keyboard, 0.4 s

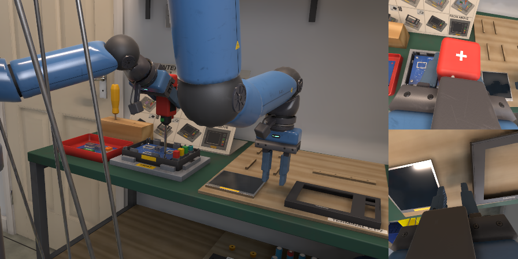R 204 308 775, 0 100 0, 89 0 -46, 30. L -58 159 919, 43 56 71, 85 1 -52, 46. Base. Camera 357, 1 25 97, 100 -4 0

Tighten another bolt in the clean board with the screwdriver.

L> f7 x10
